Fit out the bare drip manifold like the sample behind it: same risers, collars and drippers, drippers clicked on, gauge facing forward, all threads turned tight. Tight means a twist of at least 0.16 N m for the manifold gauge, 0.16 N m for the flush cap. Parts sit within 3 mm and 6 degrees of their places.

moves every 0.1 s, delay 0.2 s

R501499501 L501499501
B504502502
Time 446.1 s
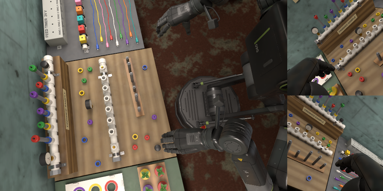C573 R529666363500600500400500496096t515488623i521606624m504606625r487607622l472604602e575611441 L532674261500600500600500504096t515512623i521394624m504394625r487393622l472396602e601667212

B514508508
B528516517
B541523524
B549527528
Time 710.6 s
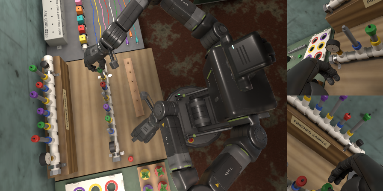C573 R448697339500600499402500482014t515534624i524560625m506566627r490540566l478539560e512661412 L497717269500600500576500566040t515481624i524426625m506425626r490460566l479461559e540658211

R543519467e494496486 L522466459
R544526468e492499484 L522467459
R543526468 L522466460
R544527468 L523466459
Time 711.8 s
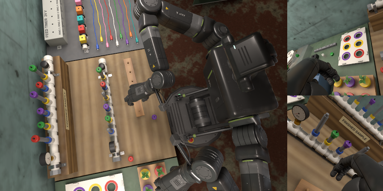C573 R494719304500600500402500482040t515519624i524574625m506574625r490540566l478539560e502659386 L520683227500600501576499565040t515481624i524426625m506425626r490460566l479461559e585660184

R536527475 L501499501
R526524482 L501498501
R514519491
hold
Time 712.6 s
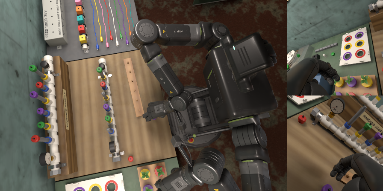C573 R513735290500600500402500482040t515519624i524574625m506574625r490540566l478539560e499665361 L520683226500600500576500565040t515481624i524426625m506425626r490460566l479461559e585660184

hold
R500499502 L501499502
R500499503 L500499503
hold
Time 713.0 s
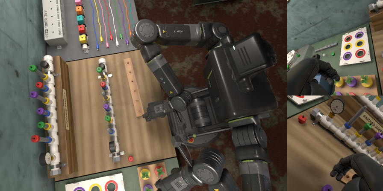C573 R513735290500600500402500482040t515519624i524574625m506574625r490540566l478539560e499665361 L520683226500600501576500565040t515481624i524426625m506425626r490460566l479461559e585660184

hold
hold
hold
hold
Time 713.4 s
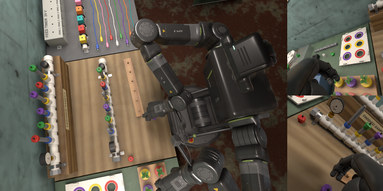C573 R513735290500600500402500482040t515519624i524574625m506574625r490540566l478539560e499665361 L520683226500600500576500565040t515481624i524426625m506425626r490460566l479461559e585660184

R501509503t500503500
R502517504t501509499i500497500m500497500r500500498l501500498
R502519504t500506500i500496500m500495500r500500499l501500500
R501512502t500504500i500496500r500500501e500505496
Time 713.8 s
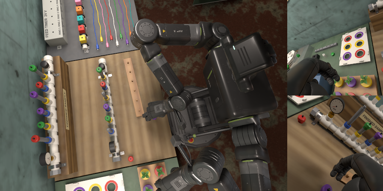C573 R513736290500600499402500482039t515520624i524574625m506574625r490540566l478539560e499666361 L520683226500600501576500565040t515481624i524426625m506425626r490460566l479461559e585660184

R500506501t500503500i500496500m500495500r500500501
Rt500503500i500496500m500495500
Rt500503500i500496500
Rt500503500i500496500m500495500
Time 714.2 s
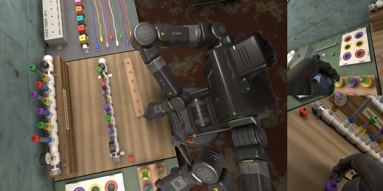C573 R513742291500600500402500482026t515527624i524569625m506568625r490540566l479539560e499669360 L520683226500600500576500565040t515481624i524426625m506425626r490460566l479461559e585660184

Rt500504500i500496500m500495500
Rt500499500i500495500m500501500
Rt500503499i500499500m500498499
R500492502t501512497i499496499m500495498r500500498l500500498
